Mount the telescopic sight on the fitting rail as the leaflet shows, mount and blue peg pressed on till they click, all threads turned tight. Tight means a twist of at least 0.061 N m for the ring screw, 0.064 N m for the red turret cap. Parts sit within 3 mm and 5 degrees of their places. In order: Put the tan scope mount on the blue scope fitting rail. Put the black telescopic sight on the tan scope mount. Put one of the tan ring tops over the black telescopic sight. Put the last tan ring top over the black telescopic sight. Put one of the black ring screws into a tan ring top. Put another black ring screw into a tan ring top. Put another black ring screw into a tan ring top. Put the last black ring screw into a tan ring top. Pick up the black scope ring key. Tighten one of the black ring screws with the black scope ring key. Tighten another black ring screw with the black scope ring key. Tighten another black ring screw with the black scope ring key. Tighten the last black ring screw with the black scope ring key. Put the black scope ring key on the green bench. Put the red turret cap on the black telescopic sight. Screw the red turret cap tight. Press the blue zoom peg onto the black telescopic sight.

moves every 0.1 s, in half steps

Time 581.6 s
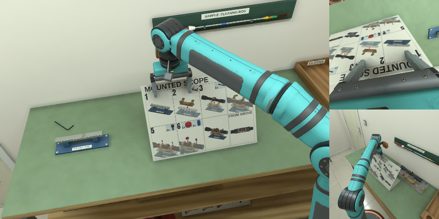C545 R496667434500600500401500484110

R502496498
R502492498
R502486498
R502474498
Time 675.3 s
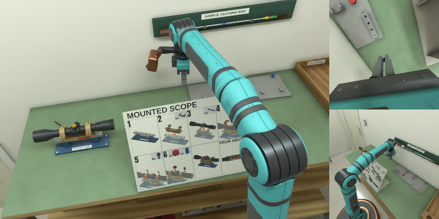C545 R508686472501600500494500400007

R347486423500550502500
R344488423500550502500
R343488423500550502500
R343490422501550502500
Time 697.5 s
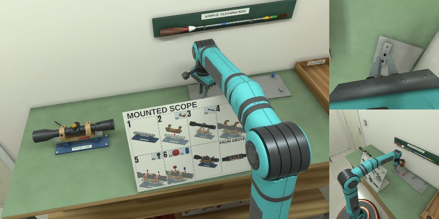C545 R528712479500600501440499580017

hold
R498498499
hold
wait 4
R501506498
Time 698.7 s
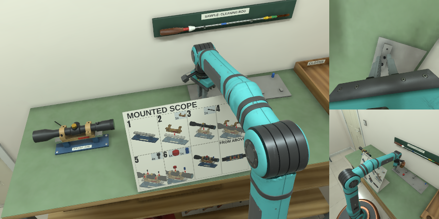C545 R528717479500600500440500580017

R500524497
R501512498
hold
hold
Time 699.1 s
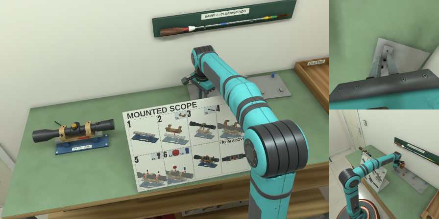C545 R528719479500600500440500580017

R501498498500500500482
hold
hold
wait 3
R500494497
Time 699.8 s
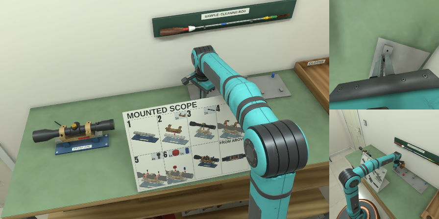C545 R528719479501600500440500580007

R500488497
R500480497
R495470496
R484460491500496500500
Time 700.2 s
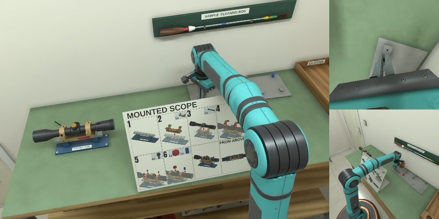C545 R528716479501600500440500580007

R468450483500492500500
R445442470500484500500
R424438458499478502500
R401436445499472502500
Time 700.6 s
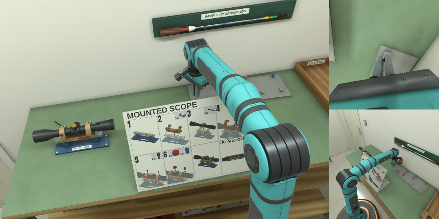C545 R519708474501600500433501574007

R381434436499468502500
R369434429500466500500
R364436426500464500500
R362436425500462503500
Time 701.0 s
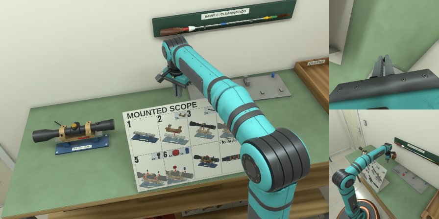C545 R499698464501600500420501560007

R360434425500462503500
R360434425500462503500
R360434426498462501500
R361436425498462501500
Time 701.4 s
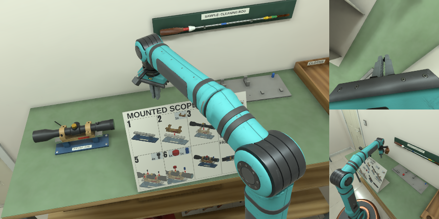C545 R476688452501600500409501542007

R361434424498462501500
R362434425501462502500
R362434424501462502500
R361436425499462503500
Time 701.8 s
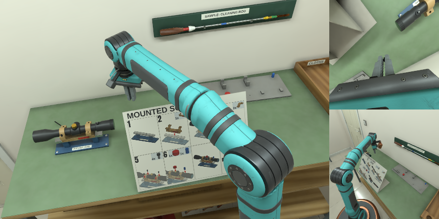C545 R454678440501600501403501523007

R361436425498462501500
R362434424498462500500
R363436426498462502500
R370444428500464502500
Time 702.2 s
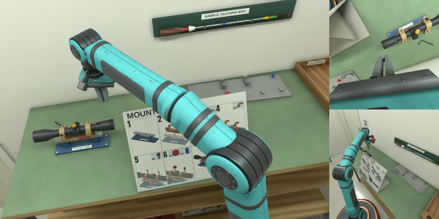C545 R435669430501600500400501505007

R379460433500466502500
R398486443500472502500
R418516456498478500500
R447552469498486500500
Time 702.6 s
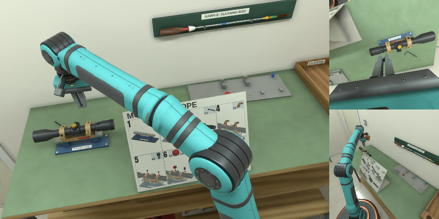C545 R416667421501600500401501487007

R466580480500490500500
R486602488
R495608493
R500602498500500502500
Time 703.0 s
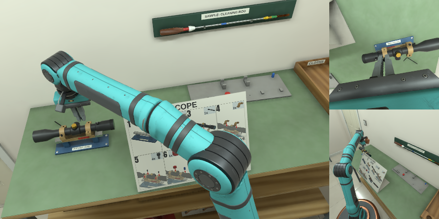C545 R413680419501600500401501484007

R502588498
R502566498
R502544498
R502524498
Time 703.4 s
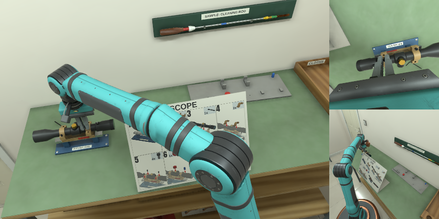C545 R413693419500600500401500484007

hold
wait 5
R504496499
hold
hold
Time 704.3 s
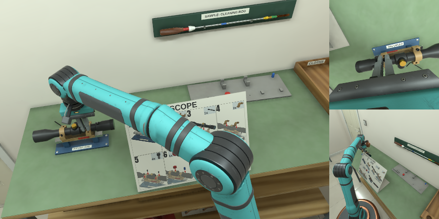C545 R413694419500600500401500484007

hold
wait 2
R502504498
R504510499
R504514499
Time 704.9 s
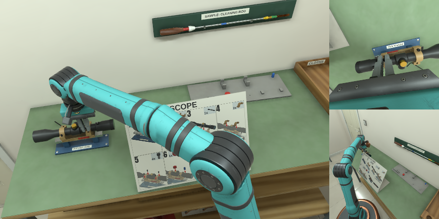C545 R413695419500600500401500484007

R502514498
R502512498
R502512498
R502508498
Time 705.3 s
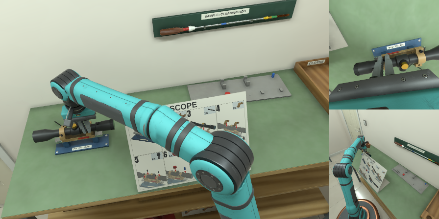C545 R413698419500600500401500484007

R502506498
R502504498
hold
R502500498
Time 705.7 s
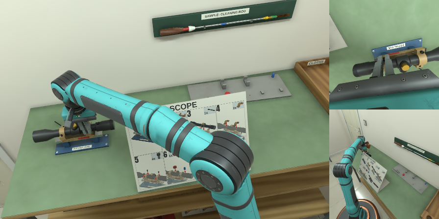C545 R413699419500600500401500484007

R502498498
hold
hold
R502498498500500500510
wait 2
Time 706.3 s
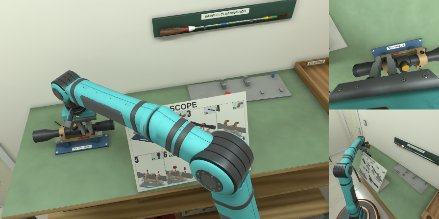C545 R413699419500600500401500484017

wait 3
R502492498
R502484498
R502468498
R502450498
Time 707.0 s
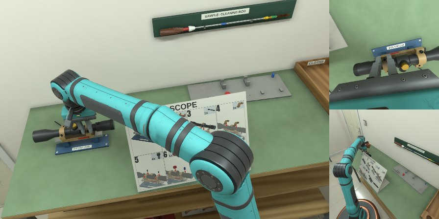C545 R413698419500600500401500484017

R502426498
R502408498
R502390498
R502380498
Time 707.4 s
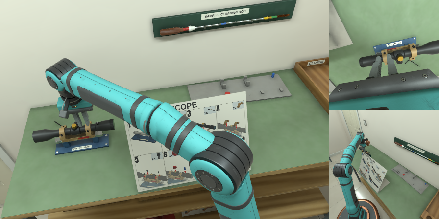C545 R413685419500600500401500484017

R504378499
R510382502500502500500
R527400510500506500500
R545422520500510500500
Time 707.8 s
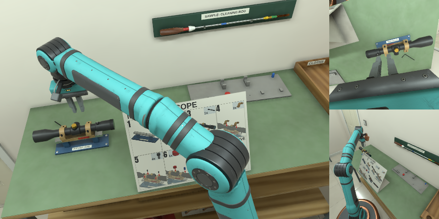C545 R413669419500600500401500484017

R572456533500518500500
R597486544500524500500
R618516556500530500500
R635538565500532500500
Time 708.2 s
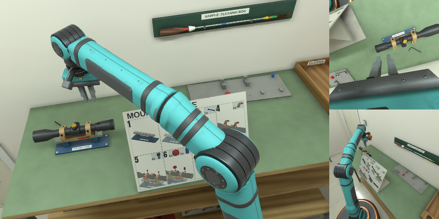C545 R427663426500600500400500496017

R645550570502536500500
R649556573502536500500
R650556572502538500500
R651558572500538498500
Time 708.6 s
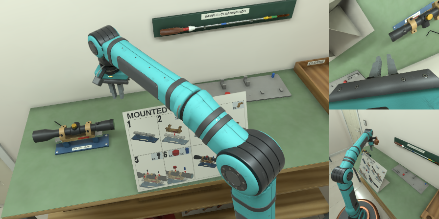C545 R449671437499600500401500516017

R651558573500538498500
R653558573502538498500
R652556573502538499500
R652558572502536499500
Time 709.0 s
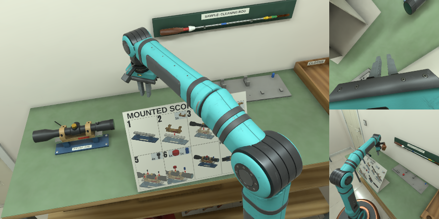C545 R473681449500600499407500536017

R652556572502536499500
R651558573502536499500
R651558574502538499500
R651558575501538497500
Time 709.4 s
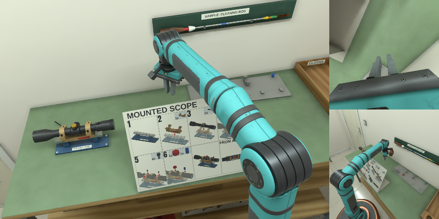C545 R496690461499600500416500554017

R652558574501538497500
R650558575500538497500
R643560570502536499500
R629562564501532499500
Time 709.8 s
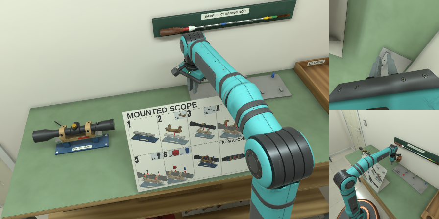C545 R520700473500600499429500570017

R609558553501526499500
R585552541501520499500
R556542527501514498500
R533532514
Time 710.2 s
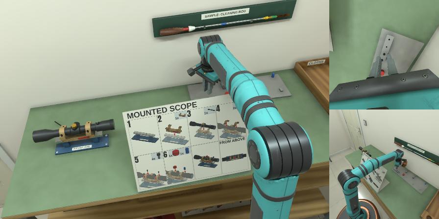C545 R535709480500600500438500579017

R515520507
hold
hold
hold
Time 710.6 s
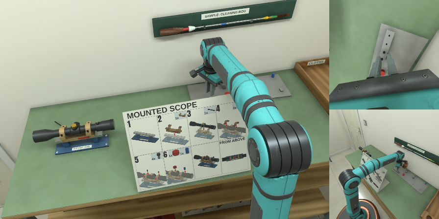C545 R537712481500600500440500580017

hold
hold
hold
hold
R498498499
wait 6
R501506498
R501516498
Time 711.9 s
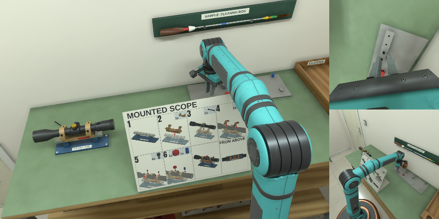C545 R536712481500600500439500580017

R501530498
R501536498
R500534497
R500524497
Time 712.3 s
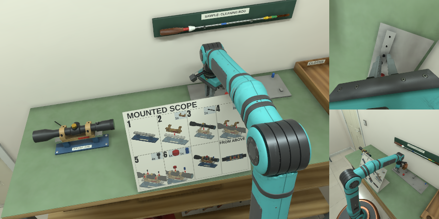C545 R537718481500600500439500580017

hold
hold
hold
R501498498500502500483
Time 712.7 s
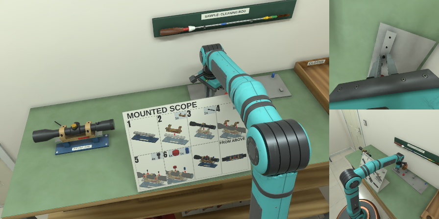C545 R536719481500600500439500580016

hold
hold
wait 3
R500494497
R500490497
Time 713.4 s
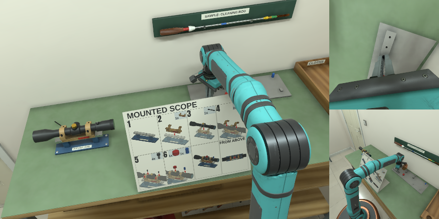C545 R537719481500600500440500580006

R498480499
R495470496
R482460491
R462452484
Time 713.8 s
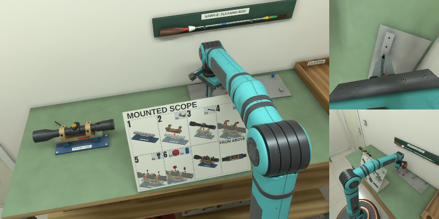C545 R535714481500600500440500580006

R436450475
R411450466
R386450455
R367450448
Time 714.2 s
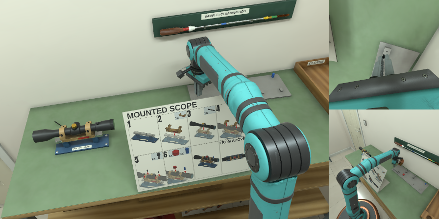C545 R521707475501600500440500580006

R353450443
R348452439
R344452438
R344452438
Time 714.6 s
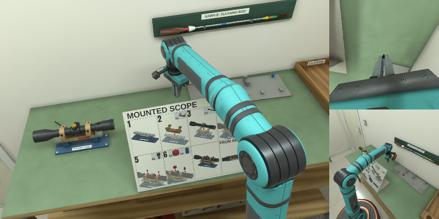C545 R497699466501600500440500580006

R344454438
R345454440499496502500
R344458438499490502500
R344460438499480502500
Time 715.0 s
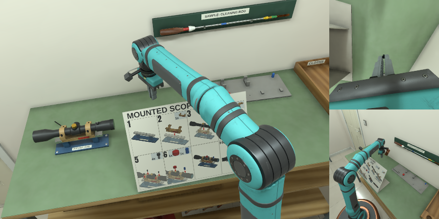C545 R472693457501600500438501578006

R343466439499464502500
R342472438499448502500
R341478438500430503500
R340484437500416503500
